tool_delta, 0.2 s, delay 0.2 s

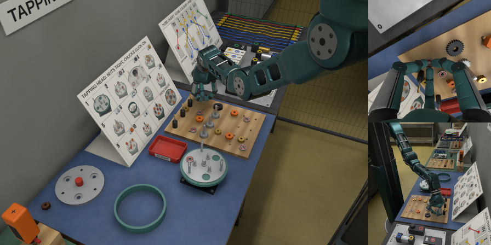R 73 809 1030, 0 100 0, 16 0 -99, 11, tips 0 -13 151, 12 7 151, -12 7 151. Base. Camera 846, 0 68 73, 100 1 0

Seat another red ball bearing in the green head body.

R500501483500500500489t500508496i488493493m512493493 B500500500
